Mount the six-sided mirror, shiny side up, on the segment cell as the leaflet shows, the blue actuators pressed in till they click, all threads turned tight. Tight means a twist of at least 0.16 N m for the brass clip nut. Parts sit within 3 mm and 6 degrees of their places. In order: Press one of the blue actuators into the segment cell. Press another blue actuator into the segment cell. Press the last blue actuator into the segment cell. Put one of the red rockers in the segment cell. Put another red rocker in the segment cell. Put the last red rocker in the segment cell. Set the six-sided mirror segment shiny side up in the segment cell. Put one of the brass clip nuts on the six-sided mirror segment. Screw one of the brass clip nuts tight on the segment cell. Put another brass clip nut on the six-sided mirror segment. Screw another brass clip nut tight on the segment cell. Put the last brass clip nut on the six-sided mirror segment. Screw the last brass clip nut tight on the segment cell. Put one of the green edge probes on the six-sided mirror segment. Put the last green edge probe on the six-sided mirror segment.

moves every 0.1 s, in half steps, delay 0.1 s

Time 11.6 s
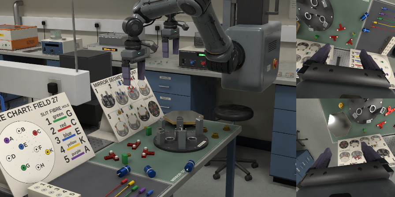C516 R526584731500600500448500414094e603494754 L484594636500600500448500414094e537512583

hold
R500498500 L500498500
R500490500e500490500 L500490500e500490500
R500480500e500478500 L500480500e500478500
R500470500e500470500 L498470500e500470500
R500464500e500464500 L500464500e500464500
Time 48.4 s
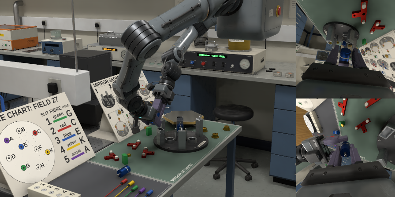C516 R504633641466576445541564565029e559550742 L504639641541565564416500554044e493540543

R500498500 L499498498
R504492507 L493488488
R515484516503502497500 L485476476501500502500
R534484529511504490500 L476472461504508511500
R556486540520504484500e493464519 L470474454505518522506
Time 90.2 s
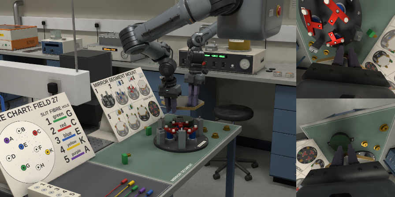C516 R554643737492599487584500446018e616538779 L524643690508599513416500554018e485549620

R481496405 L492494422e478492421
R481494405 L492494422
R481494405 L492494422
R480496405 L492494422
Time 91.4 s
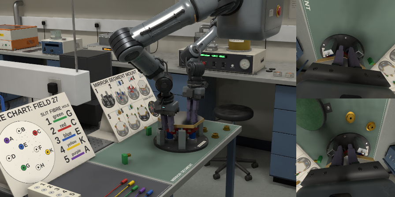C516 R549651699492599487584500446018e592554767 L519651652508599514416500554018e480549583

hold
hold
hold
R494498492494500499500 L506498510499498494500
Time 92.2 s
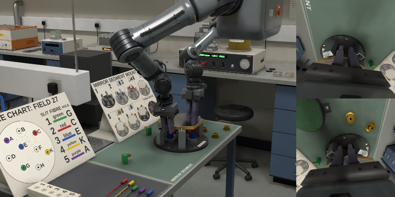C516 R549653699495599485585496447018e591555766 L519653652511599511415504553018e480550584

R496508493 L504506509
R494508492 L502508511
R494508492 L504508509
R494506492 L504506507
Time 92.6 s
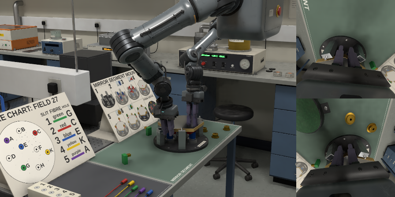C516 R549655699495599485585496447018e592556765 L519655652512599511415504553018e481550585

R494502492 L504502509
hold
hold
R495500495 L503502507
R499500498 L500502502
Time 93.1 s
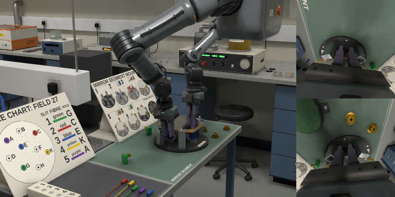C516 R549656699495599484585496447018e592557765 L519656652512599512415504553019e481551585

R501500502 L497500497
R504500509 L494500492
R505500512 L492500490
R506496508 L494500490
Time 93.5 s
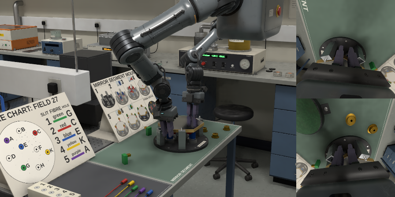C516 R549656700494598484585496447018e593556766 L518656651512598513415504553018e481550584

R503478503
R501458502e499476514
R509440506502490500500e499466520
R525434508503478503500e505462522
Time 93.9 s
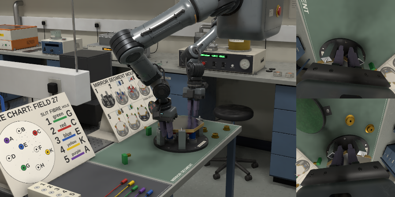C516 R550650701494598484585496448018e594554768 L518656650512598513415504553018e481550582

R545448511505460505500
R564472515509442506527
R579502521513424505500
R587528523513414505500
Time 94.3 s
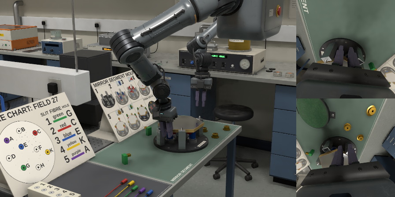C516 R561641704495599487598502481018e598546773 L518656650512598513415504553018e481550582

R588544521511410505500e543500510
R588552521511406505500e539502507
R583556522512406503500e536506504
R581556521512410501500
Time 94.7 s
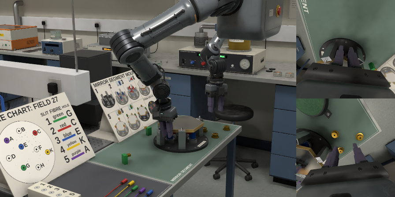C516 R578649708498600493591504541045e607546775 L518656650512598513415504553018e481550582

R566546518508428500500e541512500
R546532513504450499500e539510499
R523514506502474500500
R506504501502490500500
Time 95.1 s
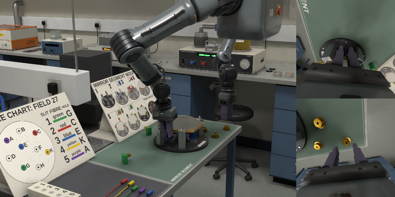C516 R593660712500600500555500583045e615549775 L518656650512598513415504553018e481550582

hold
hold
R500512502 L500482500
R500526502 L500460500
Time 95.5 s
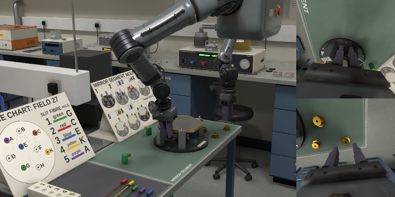C516 R593660712500600500553500585045e615549775 L518656650512598513415504553018e481550582

R498542500 L493440496500502500500
R498552500 L484432490500504502500
R498546500 L468444480497508503500
R500532500500500502460e506518491 L452466470497514505526
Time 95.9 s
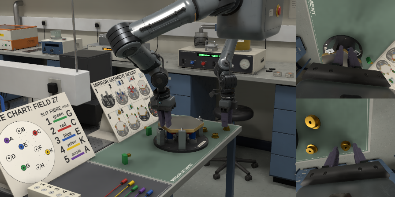C516 R593670712500600500553500584045e614553773 L515643648511599513416503555018e479544579

R500516502500500502460 L436494460497520505500e495466468
R500504500500502500460 L427516452496522507500
L421530450496524509500
R500500500500500500462 L423538451496524509500
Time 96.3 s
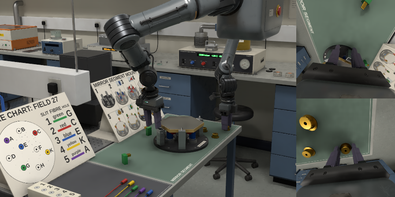C516 R593673712500600500554500584031e615555771 L501643639508599508425500567044e478537572

R502500500 L423542451494524507500
L423542451494524507500
L423542451496524507500e501496494
L427540452494522507500
